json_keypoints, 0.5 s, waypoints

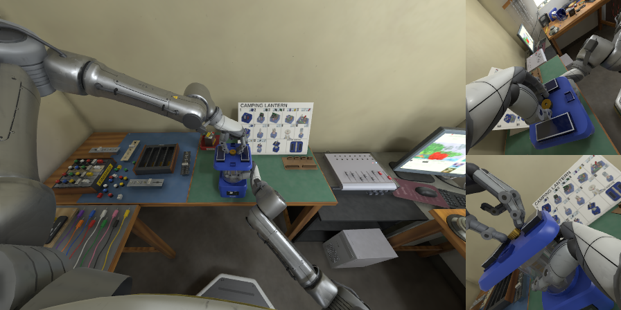R 563 71 164, 31 92 -23, 95 -32 0, 88, tips 10 -1 134, 25 102 136, 6 103 135, -11 104 131. L 564 72 262, 0 2 -100, -28 96 2, 27, tips 15 -29 134, 26 -73 135, 7 -72 136, -11 -44 71. Base. Head 8 46. Camera 135 11 685, 69 10 -72, 14 -99 0
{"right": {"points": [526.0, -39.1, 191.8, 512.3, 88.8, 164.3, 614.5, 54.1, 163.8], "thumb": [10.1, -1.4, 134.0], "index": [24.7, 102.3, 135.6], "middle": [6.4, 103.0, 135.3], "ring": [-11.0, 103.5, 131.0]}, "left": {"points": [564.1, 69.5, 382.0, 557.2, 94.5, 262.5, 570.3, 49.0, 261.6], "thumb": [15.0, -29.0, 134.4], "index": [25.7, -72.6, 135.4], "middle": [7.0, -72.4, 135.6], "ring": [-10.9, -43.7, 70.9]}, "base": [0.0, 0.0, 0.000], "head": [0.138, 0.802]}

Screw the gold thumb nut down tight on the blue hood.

{"right": {"points": [526.4, -38.6, 191.7, 519.5, 86.9, 163.9, 607.8, 57.1, 163.5], "thumb": [10.1, 22.6, 134.9], "index": [23.9, 90.6, 137.5], "middle": [5.5, 95.9, 135.3], "ring": [-11.0, 98.6, 132.0]}, "left": {"points": [561.7, 70.9, 379.9, 541.7, 81.8, 259.9, 582.3, 61.2, 259.9], "thumb": [15.6, -31.0, 134.4], "index": [25.7, -70.7, 135.4], "middle": [7.0, -70.4, 135.6], "ring": [-10.9, -43.7, 70.5]}, "base": [-0.1, 0.0, 0.000]}
